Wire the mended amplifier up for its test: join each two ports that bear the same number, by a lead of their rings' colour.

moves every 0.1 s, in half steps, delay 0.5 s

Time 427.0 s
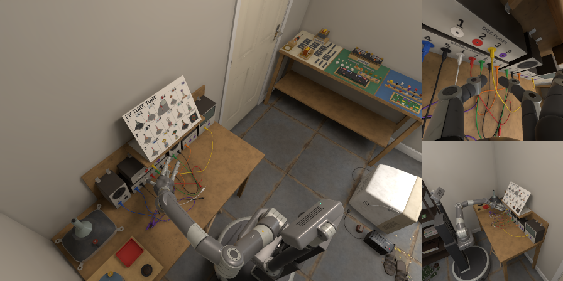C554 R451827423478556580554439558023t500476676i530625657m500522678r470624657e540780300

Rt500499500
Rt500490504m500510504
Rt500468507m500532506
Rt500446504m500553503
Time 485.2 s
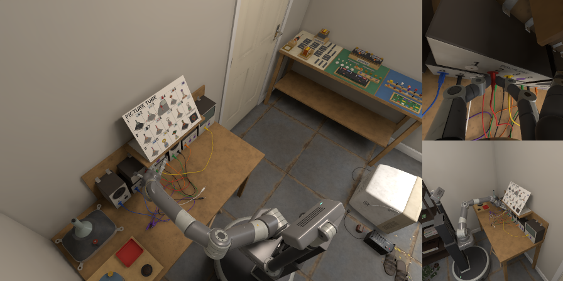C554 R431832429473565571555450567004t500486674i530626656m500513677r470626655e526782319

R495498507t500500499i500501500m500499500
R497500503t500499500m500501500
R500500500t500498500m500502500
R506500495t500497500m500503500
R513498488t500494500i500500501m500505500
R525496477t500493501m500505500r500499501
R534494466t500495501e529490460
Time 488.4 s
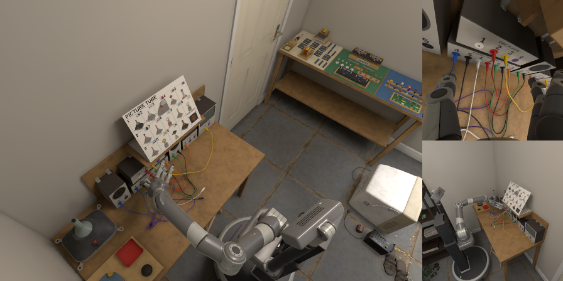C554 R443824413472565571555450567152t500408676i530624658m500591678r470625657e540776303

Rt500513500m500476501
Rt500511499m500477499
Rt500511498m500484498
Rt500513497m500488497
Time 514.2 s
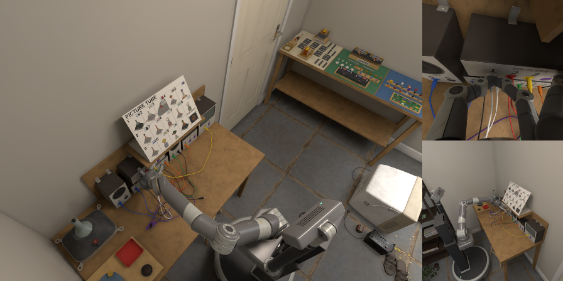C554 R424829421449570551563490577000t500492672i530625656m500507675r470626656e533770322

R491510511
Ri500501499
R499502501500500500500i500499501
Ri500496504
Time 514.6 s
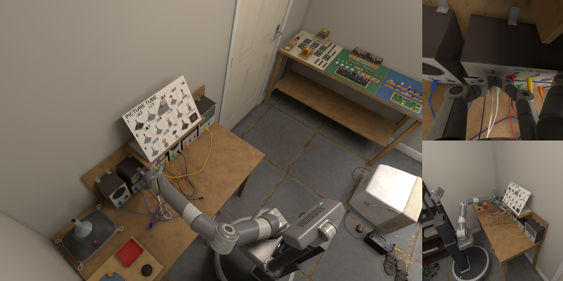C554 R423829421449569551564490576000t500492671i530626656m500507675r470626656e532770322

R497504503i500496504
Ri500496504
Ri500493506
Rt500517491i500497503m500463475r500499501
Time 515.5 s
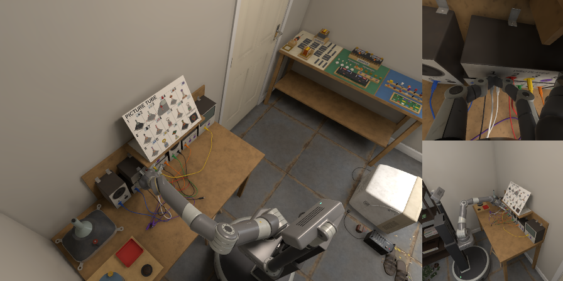C554 R423829421450569551564490576000t500493671i530628653m500508676r470626656e532771322

R506506495497504494500t500499501
R504506496t500501501i500500499m500499500
Ri500501499m500499500
hold
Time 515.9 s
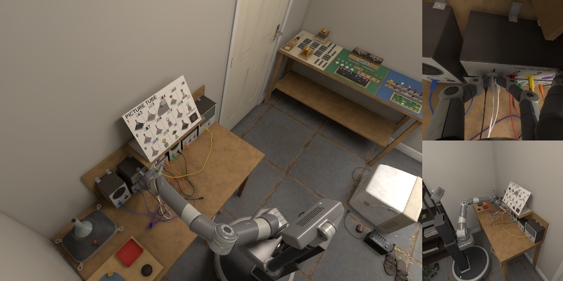C554 R423830421452571551565490575013t500481674i530625656m500518678r470625656e532772321

Rt500501500
Rt500501500m500499500
hold
Rt500502500m500498500
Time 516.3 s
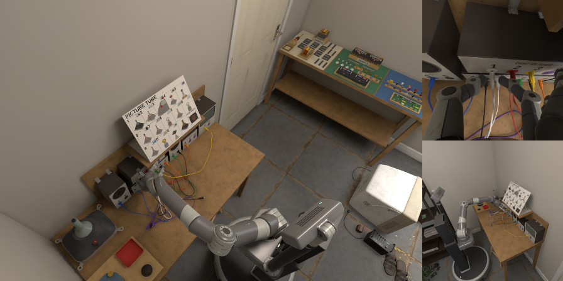C554 R425832420456574551567489573024t500475676i530623657m500522678r470625657e531773321

R501496499t500505500m500494500
R503494497497500500500t500505500
R503494497t500505500m500494500
Rt500505500m500494500
Rt500505500m500494500
Rt500502499m500495498
R500500500t500516492i500497503m500474486r500495504
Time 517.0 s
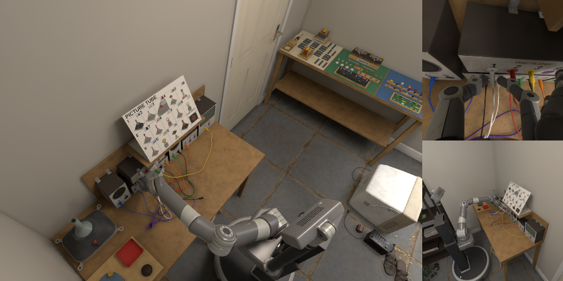C554 R425832419456574551567489573016t500479676i530624657m500518678r470625657e531773321

Rt500529484i500495505m500457471r500493506
Rt500535478i500493506m500449462r500493506
Rt500534479i500492506m500450463r500492506
Rt500534480i500492506r500492506
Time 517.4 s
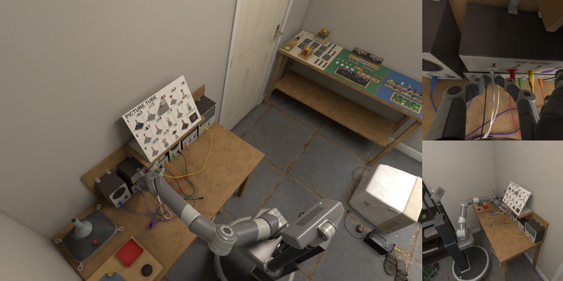C554 R425831419456574550567490574008t500483676i530624657m500514679r470625657e531772321

Ri500492506r500492506
Ri500492505r500492505
Ri500492505r500492505
Ri500492505r500492505
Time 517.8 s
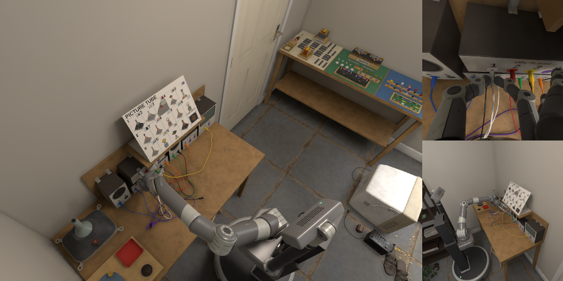C554 R425831419456574550567490573004t500485675i530619662m500512677r470618662e531772321

Ri500492505r500492505
Ri500492505r500493504
Ri500509494r500509494
Ri500521486r500520486
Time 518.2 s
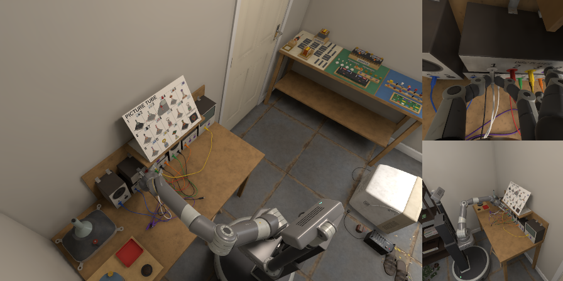C554 R425831419456574550567490573003t500485674i530610668m500512677r470610669e531773321

Ri500520486r500520486
Ri500518485r500515488
Ri500509492
Ri500506494
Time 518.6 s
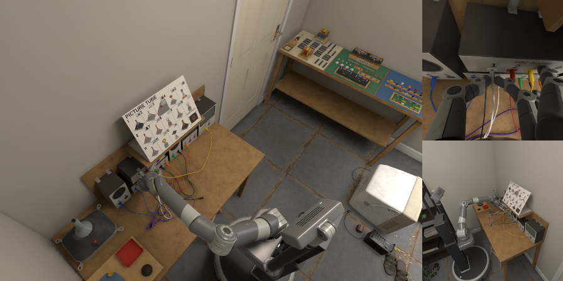C554 R425831419456574551567490573003t500485674i530601674m500512677r470602673e531773321

hold
hold
hold
hold
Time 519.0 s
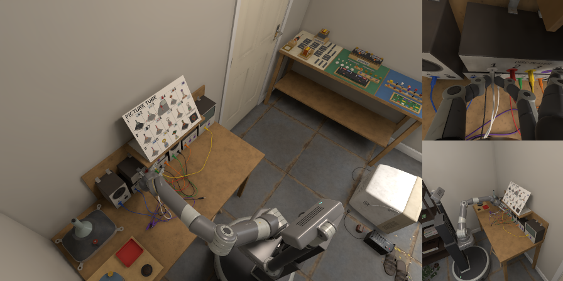C554 R425831419456574550567490573003t500485674i530621661m500512677r470623659e531773321

R497498506
R493498510
R491496514
R489496515
hold
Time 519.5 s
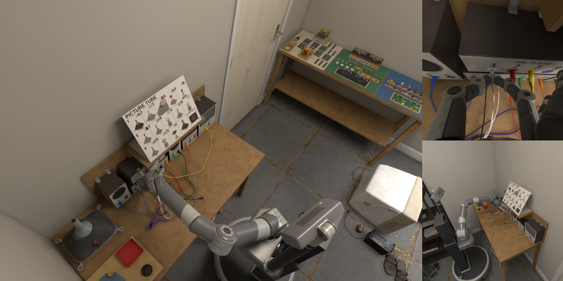C554 R425831419456574550567490573003t500485674i530626655m500512677r470625657e531773321

R490498512
hold
hold
hold
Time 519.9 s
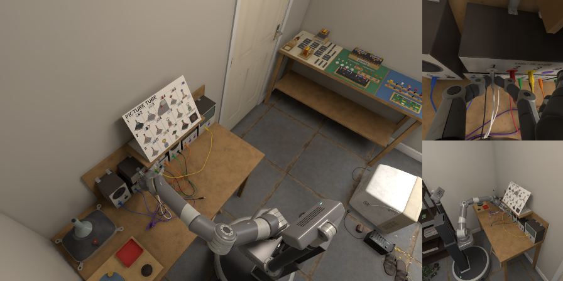C554 R425831419456575550567490574003t500485674i530626655m500512677r470625657e531773322

R493510510
R490510512
R488510514i500500501
R488510514
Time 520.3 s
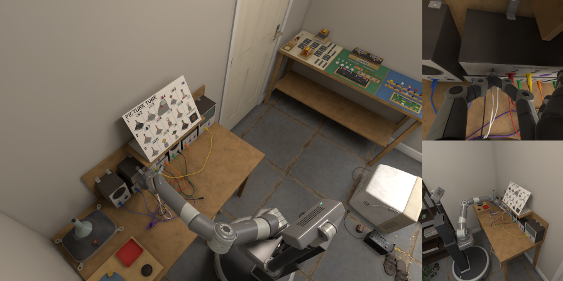C554 R424829420456574550567490574000t500492671i530627655m500507675r470625657e530773323

hold
hold
R499502501i500498501
Ri500498502
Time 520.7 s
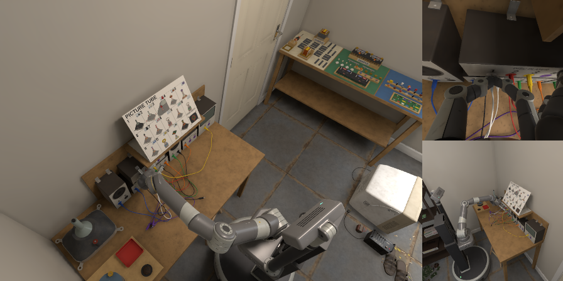C554 R423829421456574550567490574000t500492671i530627655m500507675r470625657e530773323

hold
hold
hold
R499506501506498495500t500517491i500499500m500463474r500500499
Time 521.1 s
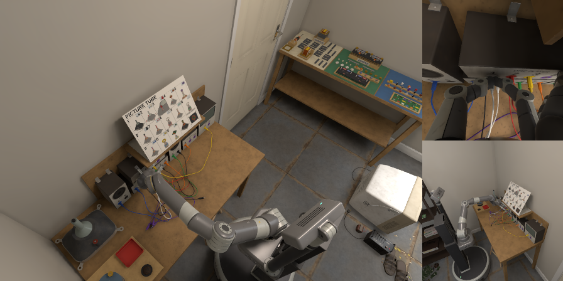C554 R423829421456574550567490574000t500492671i530627655m500508676r470625657e529773324

R501508499513498488500t500483505i500500499m500514503
R502510496516498485500i500499501m500515503r500501499
R502512496513496485500t500483504m500517503r500505496
R503508497515496486500t500488503r500505496
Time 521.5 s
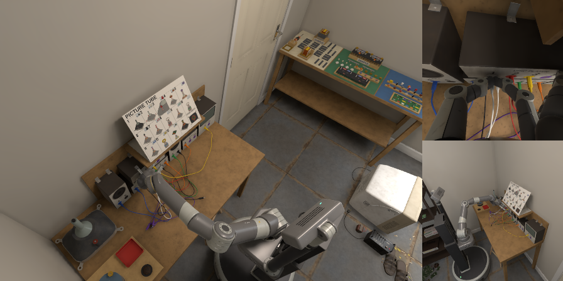C554 R423829421456574550567490573000t500492671i530626656m500508676r470625657e530773324

R504504496515498486500t500496501m500503501r500502498
R502504493515498486500
R503504494515498486500t500501500m500499500r500501499
R504504496518498487500
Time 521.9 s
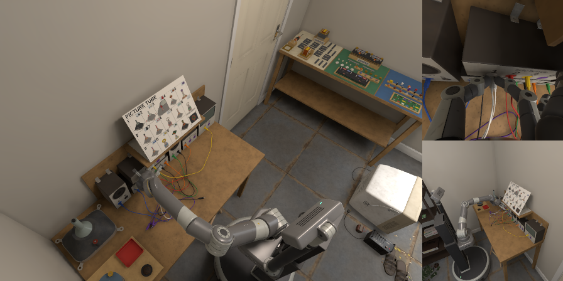C554 R423830420461573556565478573012t500481674i530626656m500517678r470621660e528777321

R503506494516498488500t500501500
R500504497509498492500t500501500r500502498
Rt500502500m500499500
R501500501
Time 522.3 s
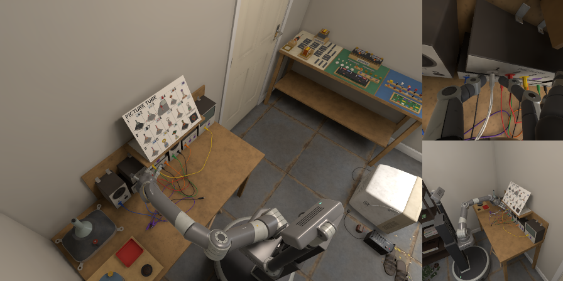C554 R424831420467570564560464571025t500475676i530625657m500523679r470623659e527782318

Rt500501500
hold
hold
R504496499t500505500m500494500r500502498
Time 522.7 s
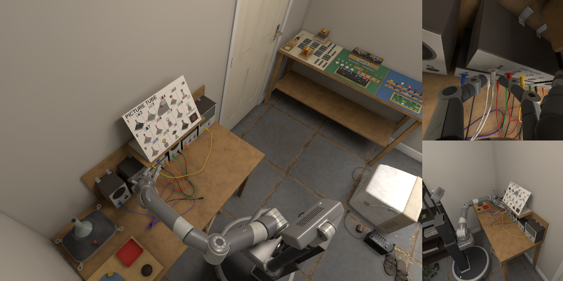C554 R424832419471566569556453568023t500476676i530624657m500522678r470623658e526788315

R506494497
R504494499499502501500t500505500m500494500
Rt500505500m500494500
R500500500500500500500t500499500m500494500
Rt500499500m500494500
Rt500508497i500499501m500488495r500502498
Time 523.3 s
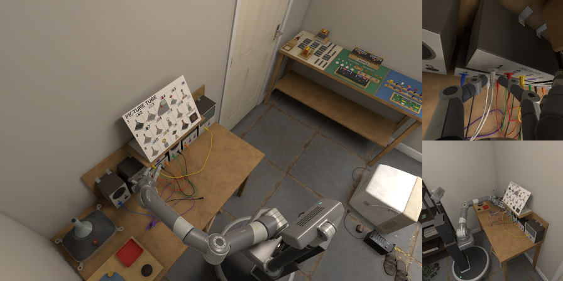C554 R425832419471566569556453568019t500478676i530624657m500520678r470623659e526787315

Rt500523490i500496503m500470483r500499501
Rt500535481i500493506m500454467r500496504
Rt500537478i500493506m500451462r500493506
Ri500492506m500450462r500492506
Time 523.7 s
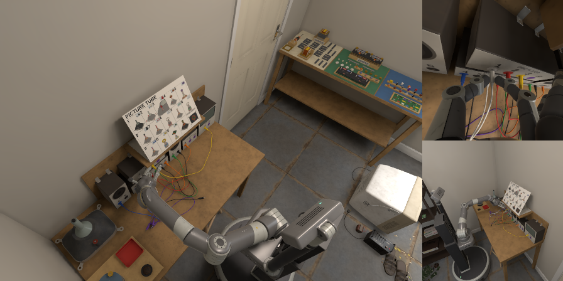C554 R425831419471566569556454568009t500482676i530624657m500514679r470622660e526787315

Ri500492506r500492506
R500498500t500535480i500492506r500493505
Ri500492505r500494504
hold
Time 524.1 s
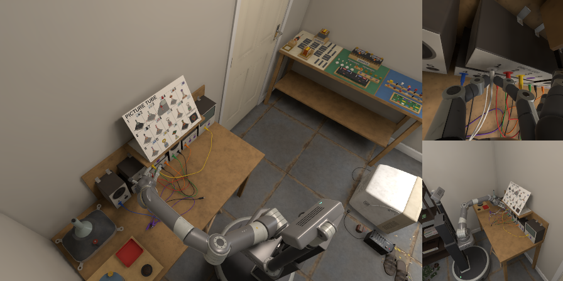C554 R425831419471566569556453568004t500483675i530621660m500511678r470620661e526787315

hold
Ri500517487r500514490
Ri500519486r500515488
Ri500517486r500513490
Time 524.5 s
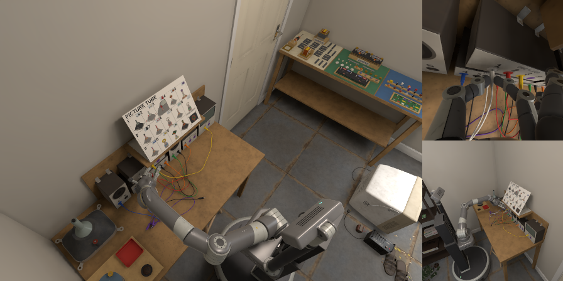C554 R425831419471566569556454568003t500484675i530612667m500511678r470610669e526787315

Ri500508493r500508493
Rr500508493
Rr500506494
Rr500504496
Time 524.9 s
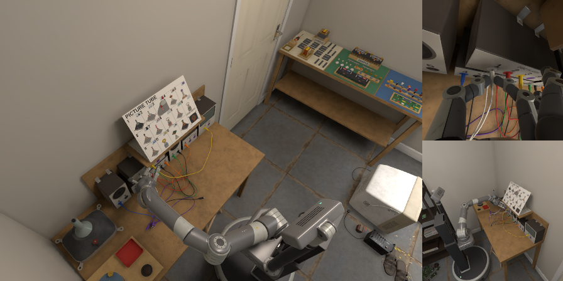C554 R425831419471566569556453568003t500484675i530609669m500511678r470610669e526787315

hold
hold
R496500504
R494500508
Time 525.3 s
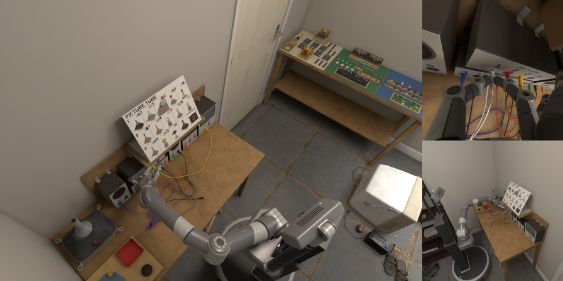C554 R425831419471566569556454568003t500484675i530626656m500511678r470622659e526787315

R491500511
R488500511
R488502511
hold
hold
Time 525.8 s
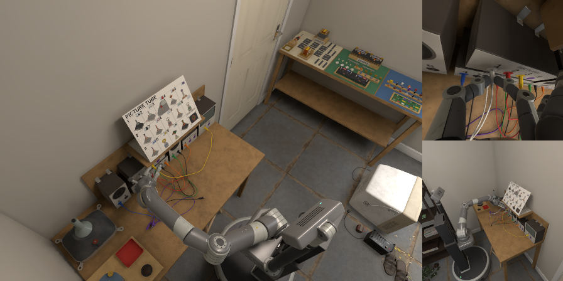C554 R425831419471566569556454568003t500484675i530626655m500511678r470623659e526787315

hold
R497502506t500527486m500459474r500503497
R498500504t500510496m500485493r500501499
R500500503t500499500m500501500r500501500
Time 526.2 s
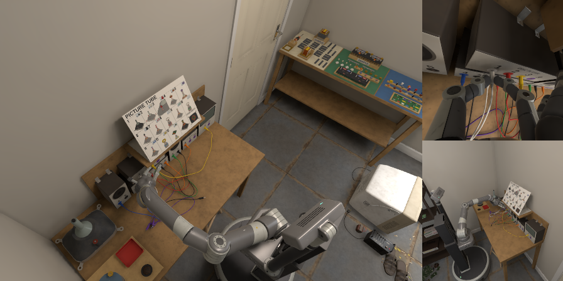C554 R424831419471567569556454568003t500484675i530626655m500511678r470623659e526787316

R500500500t500498500m500501500
R506500497t500497500m500502500r500501499
R513500491t500496500m500503500r500500501
R525496477t500492500i500499501m500509499r500501499
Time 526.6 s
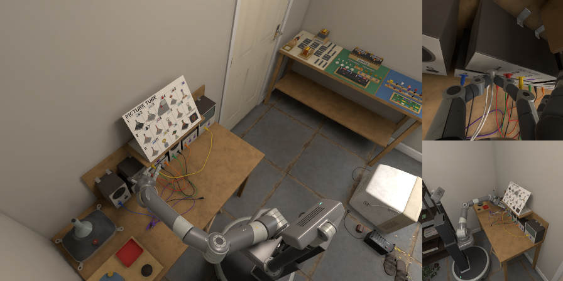C554 R424831419471566569556454568004t500484675i530626655m500511678r470623659e525787316

R534492466r500501499
R536484459t500497501i500499501m500505500
R534478458r500503497
R530476459t500501500r500504496
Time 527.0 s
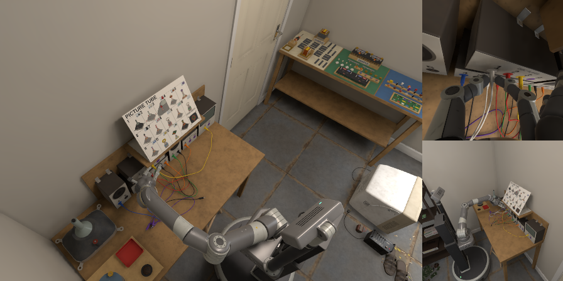C554 R425831419471566569556454568010t500481675i530626655m500514679r470623658e526787315

R523474463t500501500
R515480472
R509488483
R504494496
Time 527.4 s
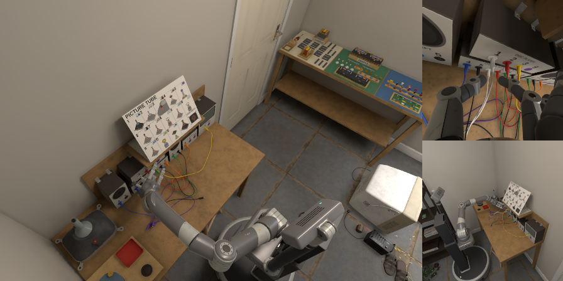C554 R432828411470566569556454569024t500475676i530625656m500522678r470622660e532784308

R501498499r500505496
R500500500
Rr500503497
hold
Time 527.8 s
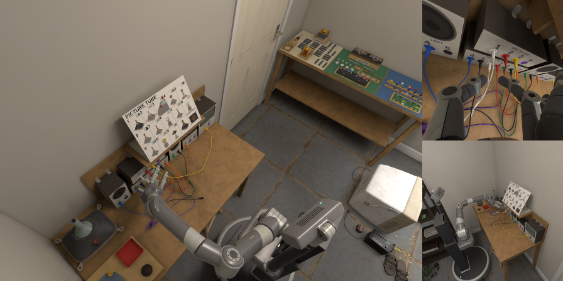C554 R436824404470566569556454568023t500476676i530625656m500522678r470622660e539781301

Rt500490504m500510503r500499500
Rt500468507m500532506
Rt500446504m500554503
Rt500446498m500556496r500501500
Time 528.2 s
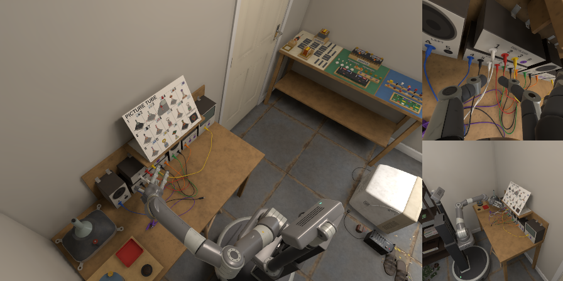C554 R437823403471566569556454568023t500476676i530625656m500522678r470625657e539781301

Rt500457493m500539494r500500501
Rm500519495r500500501
hold
Rt500496498
Rt500502499m500501498
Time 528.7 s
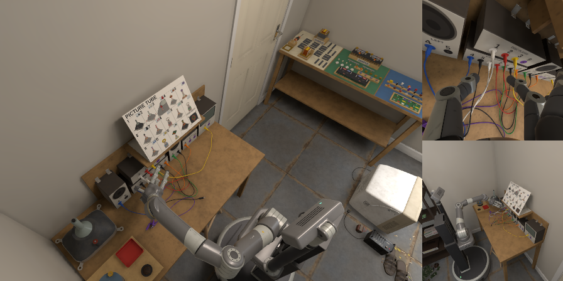C554 R437823403471566569556453568060t500459681i530625656m500542684r470624657e539781301

Rt500501499m500493502
Rt500524507m500477507
Rt500535509m500477506
Rt500533508m500476505
